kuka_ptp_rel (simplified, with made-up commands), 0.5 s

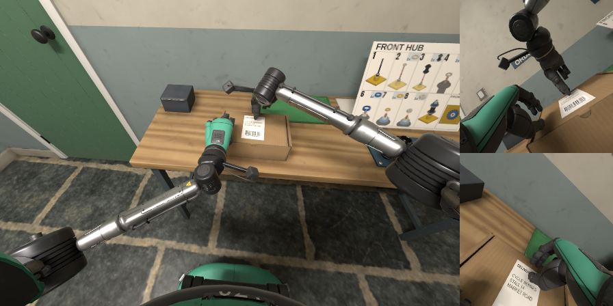R joints 73 22 -72 81 30 -71 62, 643 -46 97, 10 0 -100, 99 -5 10, 13, tips 15 33 125, 24 61 125, 6 61 125, -10 41 66, -21 39 60. L joints 26 30 -55 113 -48 -56 79, 544 46 107, 76 -5 -65, -65 4 -76, 13, tips 15 -33 124, 24 -60 125, 7 -61 126, -10 -41 66, -21 -40 59. Torso joints 243. Base. Head 5 45. Camera 134 6 507, 61 6 -79, 8 -100 -1

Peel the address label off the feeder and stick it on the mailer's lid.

R: PTP_REL {A1 0.03, A2 0.18, A3 0.08, A4 0.24, A5 0.06, A6 -0.11, A7 -0.05}
R: GRIP(13.2)
R: SET_thumb({thumb_x 0.1, thumb_y -0.1, thumb_z -1.0})
L: PTP_REL {A1 -0.33, A2 0.29, A3 0.17, A4 -0.60, A5 -0.58, A6 0.69, A7 0.90}
L: GRIP(12.9)
